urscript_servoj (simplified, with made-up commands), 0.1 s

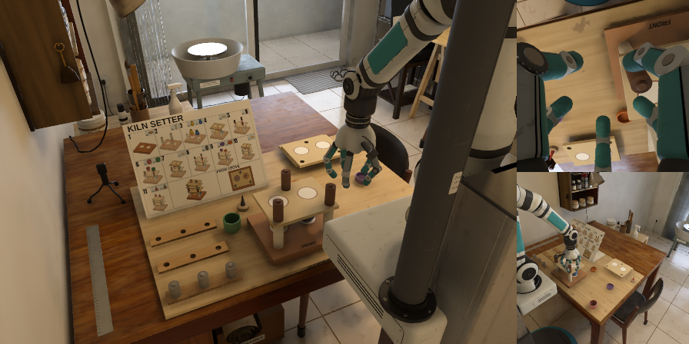R joints -2 -5 144 2 42 -24, 361 14 231, -1 2 -100, 91 42 0, 72, tips 0 -44 146, 42 -13 146, 25 36 146, -25 35 146, -42 -13 146. Torso joints 740. Base. Camera -374 554 860, 77 -29 -57, -38 -93 -4
servoj([-0.0277, -0.0854, 2.5114, 0.0265, 0.7264, -0.4217])
rq_move(139)
set_thumb([0.000, -0.044, 0.146])
set_index([0.042, -0.013, 0.146])
set_middle([0.025, 0.036, 0.146])
set_ring([-0.025, 0.035, 0.146])
set_little([-0.042, -0.013, 0.146])
set_torso([0.740])
set_base([0.000, 0.000, 0.0000])

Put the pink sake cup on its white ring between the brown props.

servoj([0.1344, -0.0543, 2.5289, 0.0090, 0.6726, -0.5710])
set_base([0.000, 0.000, 0.0002])
